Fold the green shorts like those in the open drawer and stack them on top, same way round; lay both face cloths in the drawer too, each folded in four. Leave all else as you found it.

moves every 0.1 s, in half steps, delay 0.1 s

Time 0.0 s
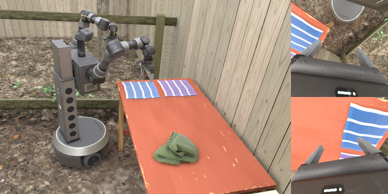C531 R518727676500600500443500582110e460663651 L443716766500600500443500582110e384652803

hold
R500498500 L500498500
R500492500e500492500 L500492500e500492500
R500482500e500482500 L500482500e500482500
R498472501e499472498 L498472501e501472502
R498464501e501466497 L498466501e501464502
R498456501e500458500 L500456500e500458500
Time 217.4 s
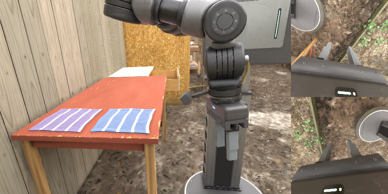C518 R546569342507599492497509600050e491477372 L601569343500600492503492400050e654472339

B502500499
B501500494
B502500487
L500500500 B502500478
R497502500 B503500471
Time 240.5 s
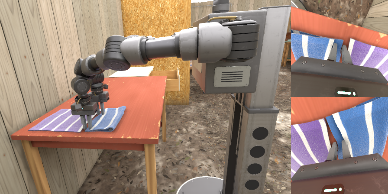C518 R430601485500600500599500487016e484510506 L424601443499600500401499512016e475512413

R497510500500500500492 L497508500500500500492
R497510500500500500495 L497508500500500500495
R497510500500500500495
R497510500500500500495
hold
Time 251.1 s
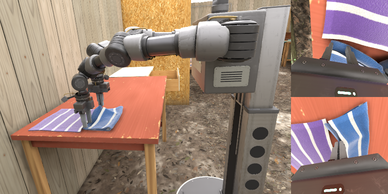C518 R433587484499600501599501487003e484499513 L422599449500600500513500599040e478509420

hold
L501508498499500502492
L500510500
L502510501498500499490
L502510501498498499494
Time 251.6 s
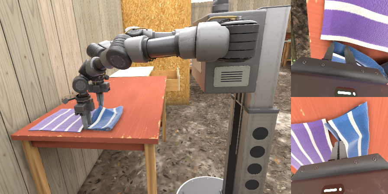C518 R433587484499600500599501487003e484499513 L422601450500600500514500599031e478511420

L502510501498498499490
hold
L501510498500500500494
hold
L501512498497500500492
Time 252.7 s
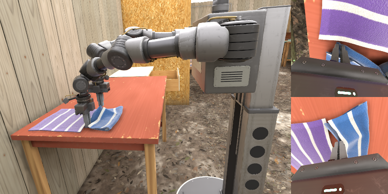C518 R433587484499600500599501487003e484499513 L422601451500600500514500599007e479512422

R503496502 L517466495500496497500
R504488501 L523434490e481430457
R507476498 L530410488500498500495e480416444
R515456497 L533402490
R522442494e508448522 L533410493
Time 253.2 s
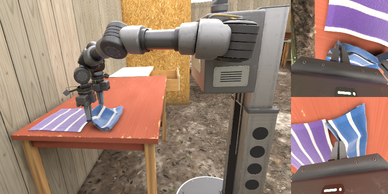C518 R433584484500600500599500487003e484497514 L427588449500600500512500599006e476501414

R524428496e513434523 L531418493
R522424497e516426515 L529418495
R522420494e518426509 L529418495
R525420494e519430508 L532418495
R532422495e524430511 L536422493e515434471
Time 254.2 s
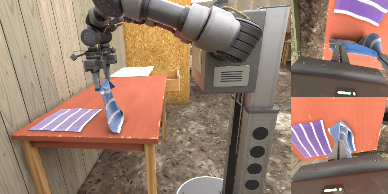C518 R448548482500600500599500487003e493466522 L444549446500600500512500599004e479468397

R545438492 L545438495e532438482
R545446495 L545446495
R545452495e533454510 L545452495
R542456495e534452509 L541456494
R535468494e527464508 L535468494
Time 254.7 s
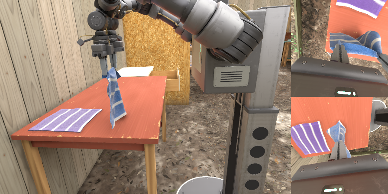C518 R459534481500600500599500487003e501453525 L455535445500600499512500599004e486454392

R527480495e515484510 L527480495e516478490
R520488498e509492507 L520490498e515480494
R516492500e508494506 L516492500e515480494
R510494500 L511494499
L506496499
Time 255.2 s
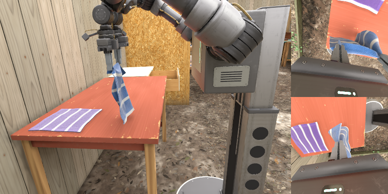C518 R465529480500600500599500487003e506447527 L461531444501600499512501599004e490448389

hold
hold
hold
hold
hold
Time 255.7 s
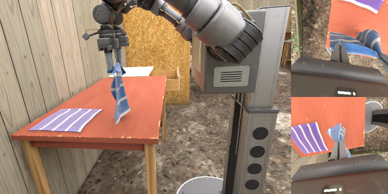C518 R465529480500600500599500487003e506447527 L461531444501600499512501599004e490448389

hold
R501500498
hold
hold
hold
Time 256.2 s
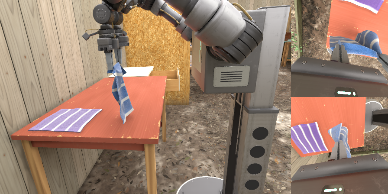C518 R465529480500600500599500487003e506447527 L461531444501600499512501599004e490448389

hold
hold
hold
hold
hold
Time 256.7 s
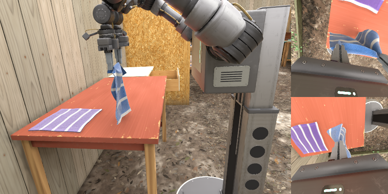C518 R465529480500600500599500487003e506447527 L461531444501600499512501599004e490448389

hold
hold
hold
hold
hold
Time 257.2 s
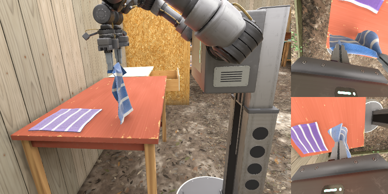C518 R465529480500600500599500487003e506447527 L461531444501600499512501599004e490448389

hold
hold
hold
hold
hold
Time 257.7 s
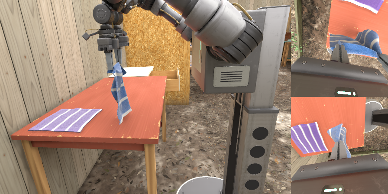C518 R465529480500600500599500487003e506447527 L461531444501600499512501599004e490448389

hold
hold
hold
hold
hold
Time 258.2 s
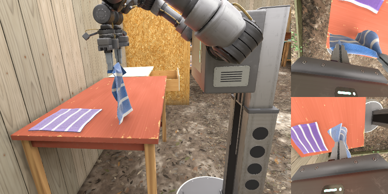C518 R465529480500600500599500487003e506447527 L461531444501600499512501599004e490448389

hold
hold
hold
hold
hold
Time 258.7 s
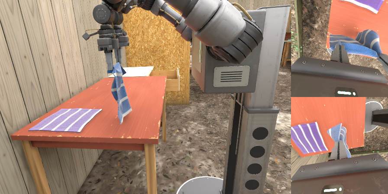C518 R465529480500600500599500487003e506447527 L461531444501600499512501599004e490448389

hold
hold
hold
hold
hold
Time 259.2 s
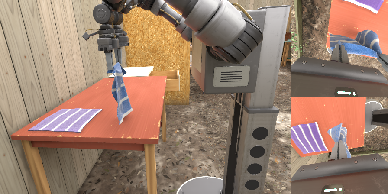C518 R465529480500600500599500487003e506447527 L461531444501600499512501599004e490448389

hold
hold
hold
hold
hold
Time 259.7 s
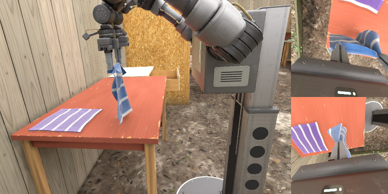C518 R465529480500600500599500487003e506447527 L461531444501600499512501599004e490448389

hold
hold
hold
hold
hold
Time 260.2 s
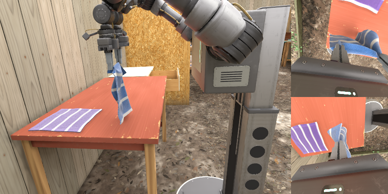C518 R465529480500600500599500487003e506447527 L461531444501600499512501599004e490448389

hold
hold
hold
R466504521 L463504522502500501500
R429508541 L425510543502502501500
R404518554497502500500 L401524557
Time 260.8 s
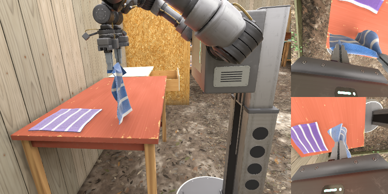C518 R464529481500600500599500488003e505448526 L459531445500600500512500599004e490448391

R404528554 L403538556
R425538543 L425552543
R455544528 L454560530
R493552512e486526512 L492562514
R523556503502500501500 L520562503
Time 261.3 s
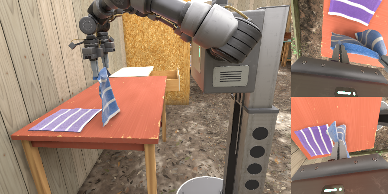C518 R444537492501600499599499487003e499456523 L440541457501600500513500599004e487461412

R542554498 L542556498
R549548496 L549548496
R551544494 L551542494
R553544494 L552542492
R560542491 L560544491e488508470
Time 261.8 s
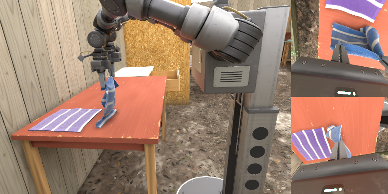C518 R453550492500600500599500487003e498461532 L448554456500600500513500599004e482466405

R569544490 L570544492e488508473
R576544491 L576544491e489512476
R579542491 L577542489e489516479
R577536489 L577538489
R575530488 L576528491
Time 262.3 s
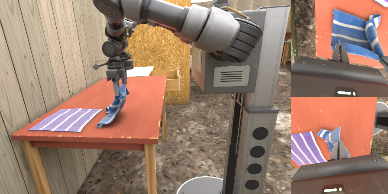C518 R469560490500600500599500487003e498465539 L465565454500600500513500599004e479469399

R574524490e499504504 L576524491
R575524492e499502502 L574524490
R566516493 L566518491
R557512492 L556510493
R550506491 L551506494
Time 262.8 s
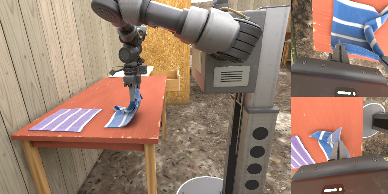C518 R488567487500600500599500487003e497467540 L483571452500600500513500599004e477472398

R548506494 L546506493
R531502496 L531504496
R514502498
hold
L498500499
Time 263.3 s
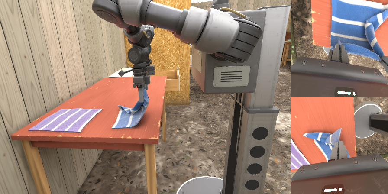C518 R497568486500600500599500487003e497467539 L492572451500600500513500599004e478473399

hold
hold
hold
hold
hold
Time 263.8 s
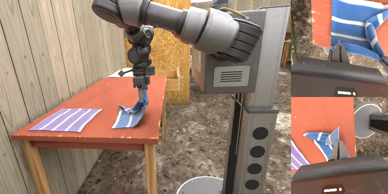C518 R496568486500600500599500487003e497467539 L492572451500600500513500599004e477473399

hold
hold
hold
hold
hold
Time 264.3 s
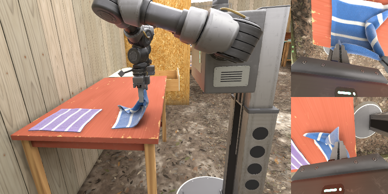C518 R496568486500600500599500487003e497467539 L492572451500600500513500599004e477473399

hold
hold
hold
R500474500 L500478500
R500450500 L502456501
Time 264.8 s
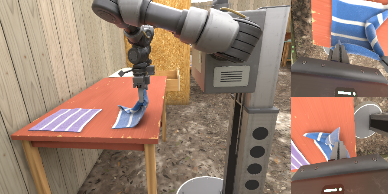C518 R496568486500600500599500487003e497467539 L492572451500600500513500599004e477473399

R500434500500498500500 L503440500e518450486
R506434499 L506438499
R508430499501500496500e537448508 L508434499500500497500
R514426498499500492500e541448509 L512428497499498492500
R517424495499500489500 L517424495499498489500
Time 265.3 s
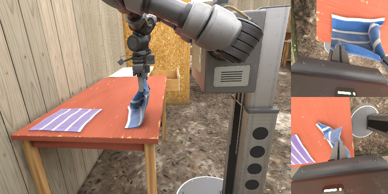C518 R497552486501600500599499487003e504456541 L493557451501600500513500599004e481462396

R521424496499500489500 L520424498499500489500
R522434497499500489500 L522436497499500489500
R524444499499500489500 L524444499499500489500
R524450496499500489500 L525450497499500489500
R524454496499500489500 L522452497499500492500
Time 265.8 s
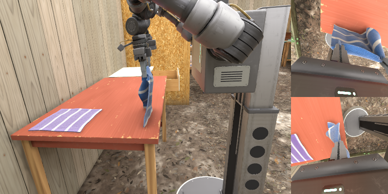C518 R503535486510599499599490488003e513447545 L498541450510599499512500599004e486453391

R518464496499500492500 L518464496499500492500
R514480498501500493500 L514480498
R510490500499500494500 L510490500499500494500
R506494499499500494500 L507494501499500494500
R506496499 L504496498
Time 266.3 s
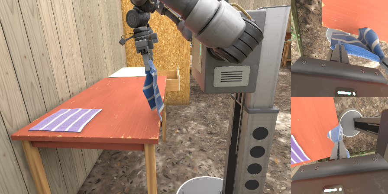C518 R506529485516599498598484488003e516444546 L502534450516599498512500599004e488450389

hold
R501498498
hold
hold
hold
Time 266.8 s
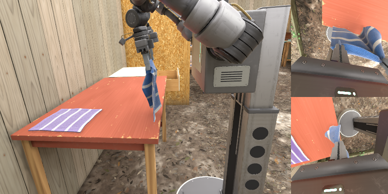C518 R507528485517598498598483488003e516444546 L502534449517599498512500599004e488450388

hold
hold
hold
hold
hold
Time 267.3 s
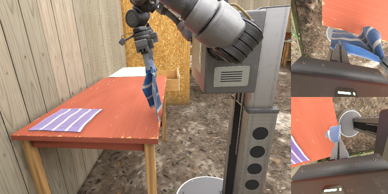C518 R507528485517598498598483488003e516444546 L502534449517599498512500599004e488450388

hold
hold
hold
hold
hold
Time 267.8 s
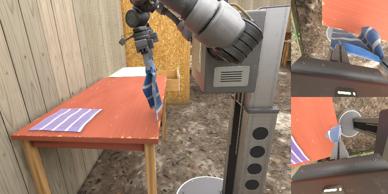C518 R507528485517598498598483488003e516444546 L502534449517599498512500599004e488450388

hold
hold
hold
hold
hold
